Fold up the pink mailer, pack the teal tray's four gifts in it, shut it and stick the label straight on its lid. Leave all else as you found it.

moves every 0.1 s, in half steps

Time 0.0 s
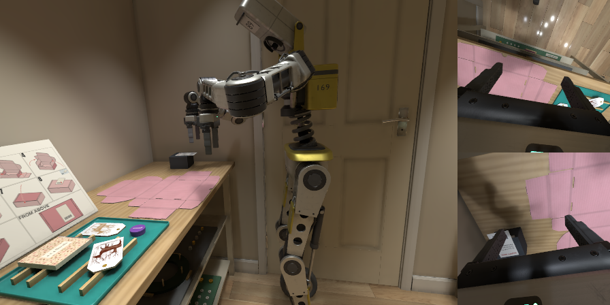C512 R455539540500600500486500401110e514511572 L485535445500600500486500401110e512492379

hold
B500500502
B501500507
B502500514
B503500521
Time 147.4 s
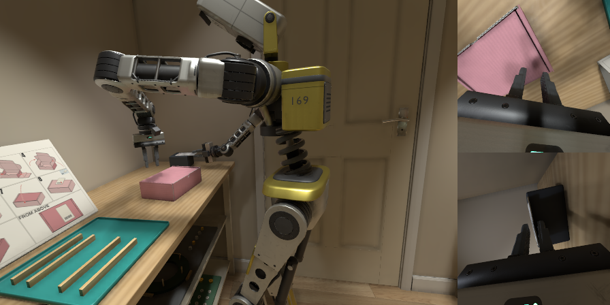C512 R445563574409513540514599498016e547506552 L423551463500600500411500455028e433473396

R500500500500500500496
hold
R500500500500500500497
hold
R500502500500500500497
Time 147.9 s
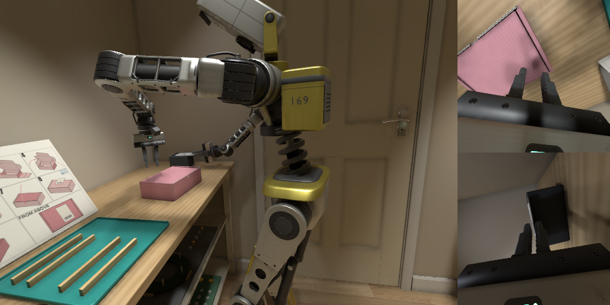C512 R445563574409513540513599498002e547506552 L423551463500600500411500455028e433473396

hold
R500502500501500498497
hold
R504496499499500497500
R507476498
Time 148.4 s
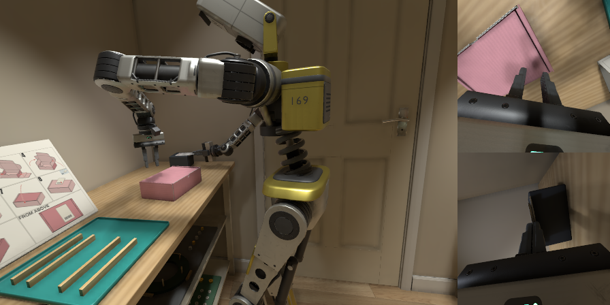C512 R445562574410513541514599498000e547505552 L423551463500600500411500455028e433473396

R512458489e521468513
R512454477
R509466455500502500500
R508478429500506500500
R508484410500506500500
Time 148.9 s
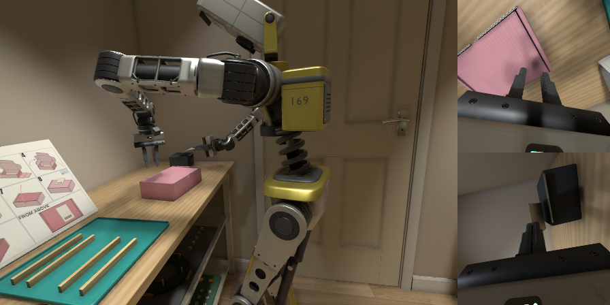C512 R449552561411514543514599498000e552500554 L423551463500600500411500455028e433473396

R506490401500506500500e477508494
R507492399500506500500e467514491
R507490399502506501500e462520487
R507490399500506500500e456528481
R505492398500506500500e450534474
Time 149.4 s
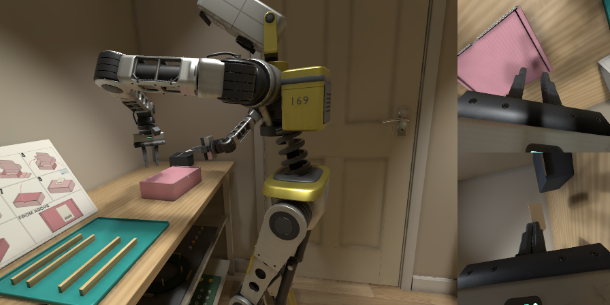C512 R451549533414514548514599497000e543504551 L423551463500600500411500455028e433473396

R503498398500506500500e441538467
R501500399499506502500e436542457
R498502400499506502500e435546448
R496506399500506500500e436548440
R494508399502506501500e437548430
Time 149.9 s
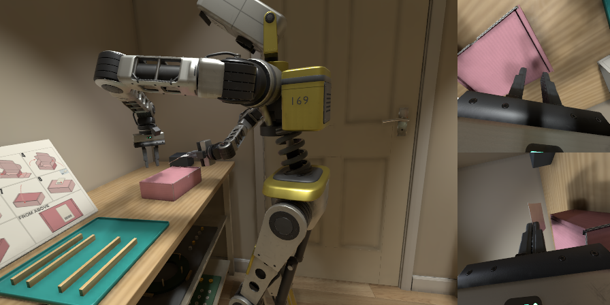C512 R451550504417514553514599496000e526516539 L423551463500600500411500455028e433473396

R493510398502506501500e442548423
R493510398500506500500
R493510398e471558412
R495508422500504500500e492554430
R499504466e502528465
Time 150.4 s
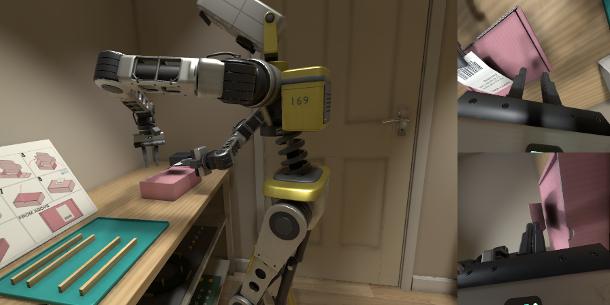C512 R449553481419514557514599496000e516531516 L423551463500600500411500455028e433473396

hold
hold
R500502500
R500506500 L505506516501500498472
R500516500e510512497 L513514549
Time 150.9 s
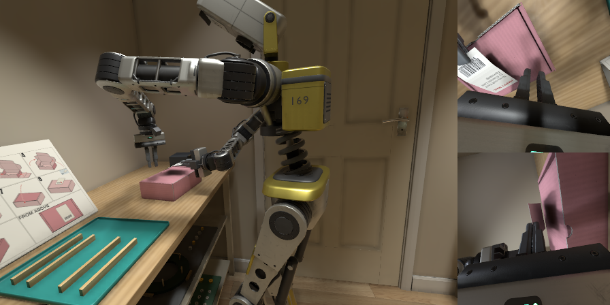C512 R449554480419513557513599496000e516532515 L424552466500600500411500455000e433474397

R500524500499500502500e515518494 L518520570500502500500
R499524502e517520493 L521522575
R500524500501500503500e515516493 L520524572
R500524500 L519526568
R501518498 L514530551500502500500
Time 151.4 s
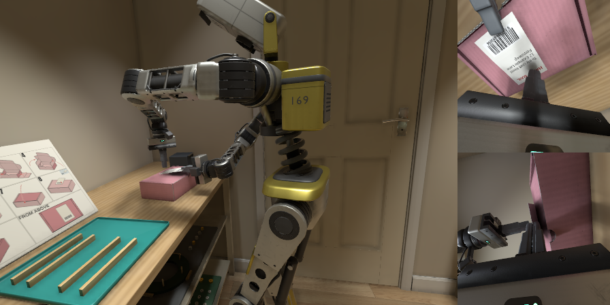C512 R449560480419512558512599496000e520536513 L429559486500600500410500456000e438480416

L508536526
L501538509
R500500500 L499532502
L500520500
L500518500
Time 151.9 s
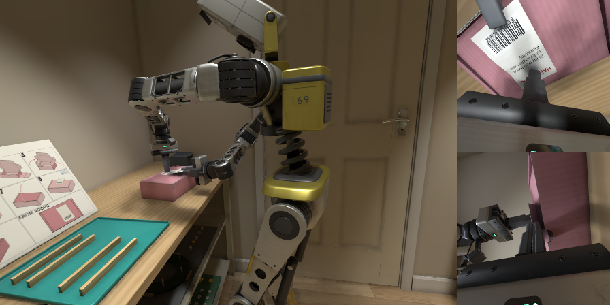C512 R449561480419512557512599496000e520536513 L429564488500600500410500456000e440485421

L500518500500500500500
hold
hold
R500502500500500500516
hold
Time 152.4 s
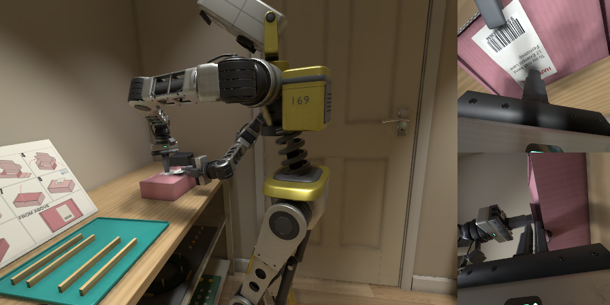C512 R449561480419511557511599496015e520537513 L429564488499600500410500456000e440485421

R500500500
hold
R511502499
R529500495e523518501
R540496501e539524509 L503506499
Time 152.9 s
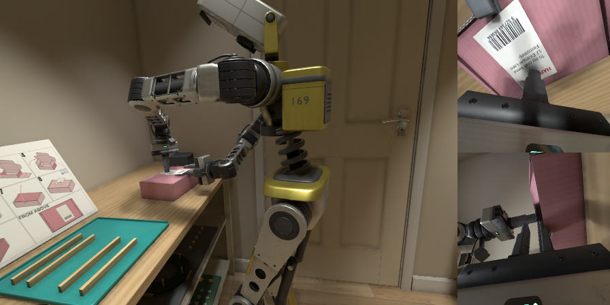C512 R453560479419512557511599496016e522538513 L429564488499600500410500456000e440485421

R535490522e545516524 L505486498
R528484541e552510535 L524480491
R523478550e554504540 L553490482e491474482
R517480555e544492545 L553512480
R512482557 L527528488
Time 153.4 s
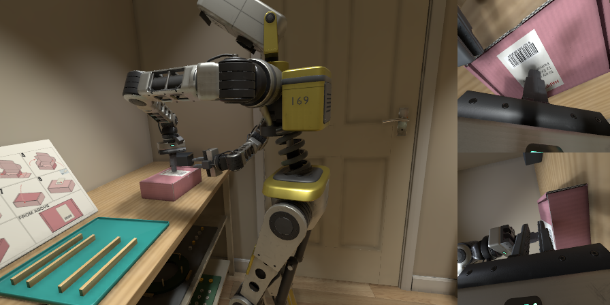C512 R460556491419512557512599496016e535540523 L439564485500600500410500456000e439481418

R510482558 L505526498
R510480558
R506486544 L500516500
R501494522
hold
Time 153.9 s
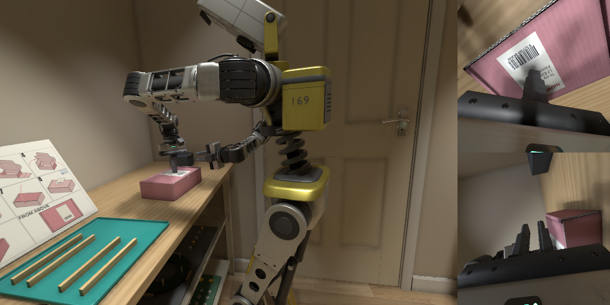C512 R462552502419512557512599496016e542535532 L439565484499600501410500456000e439482418

hold
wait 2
L503506499
L505488498
L524480491
L550488483
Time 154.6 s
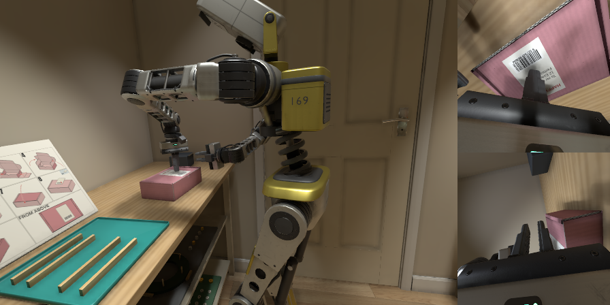C512 R462552502419512558512599496016e542535532 L443562483500600500410500456000e438481417

L550508483e499492497
L524526491e501504503
L505526498e501510503
L500514500
hold
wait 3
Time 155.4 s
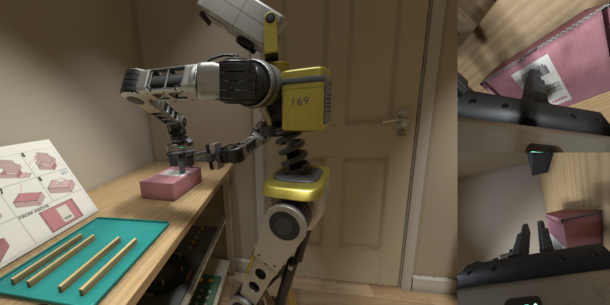C512 R462552502419512558512599496016e542535532 L448565481499600500410500456000e438480416

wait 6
R497502501
hold
R499502502
R499502502
hold
R497498501500500500540 L500508500498500499540
R497482503500500500540 L499482497498500499540
R494464506500500500539 L496452488498500499540
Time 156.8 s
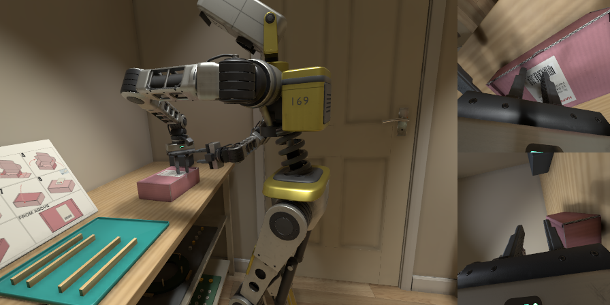C512 R462550502419512557511599496052e542534533 L448564481499600500410499456040e438479416

R494454506e489480513 L491438470501500498520
R494454504 L488444449
R494456506 L483450433e484460429
R496460507 L481452426e488462424
R497474503 L480454423e492466417
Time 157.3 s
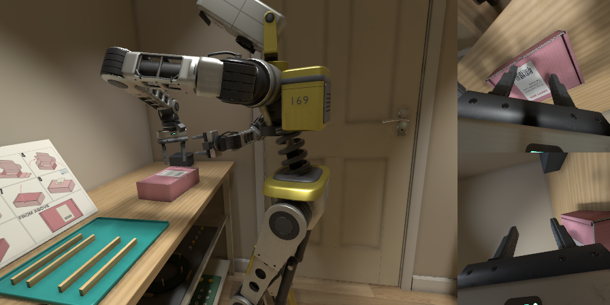C512 R460538504419512557512599496060e539530536 L444548467500600500410500456060e434469399

L480454423
L480454421
L482458428
L490476456
hold
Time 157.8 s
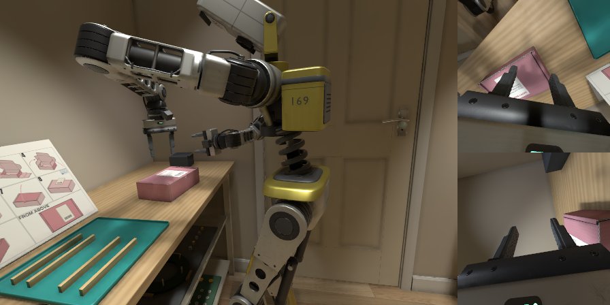C512 R460537504419512557511599496060e539530536 L440537448500600500410500456060e435464378

L499500502
L499500502
hold
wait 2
R501498498
hold
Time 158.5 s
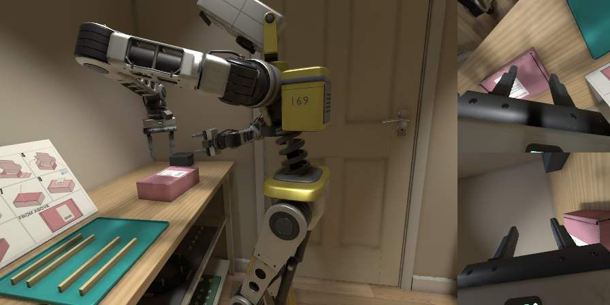C512 R460537504419512557512599496060e539530536 L439537448500600500410500456060e435464379

R500500500
hold
hold
hold
hold
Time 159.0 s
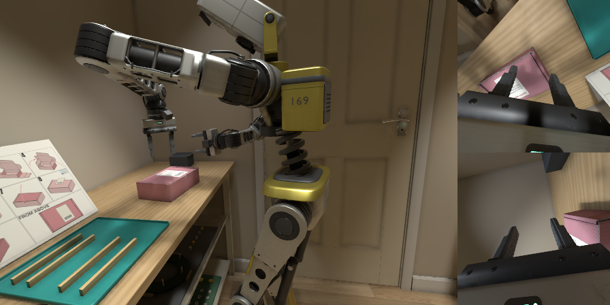C512 R460537504419512557511599496060e539530536 L439537448500600500410500456060e435464379

hold
hold
hold
hold
hold
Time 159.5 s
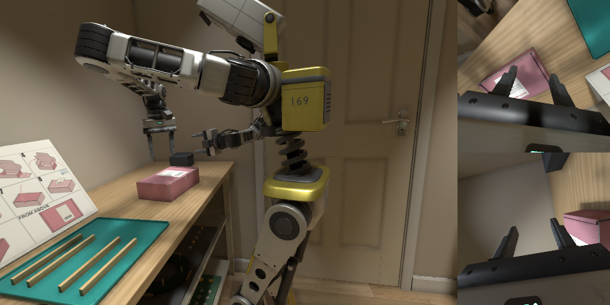C512 R460537504419512557511599496060e539530536 L439537448500600500410500456060e435464379

done
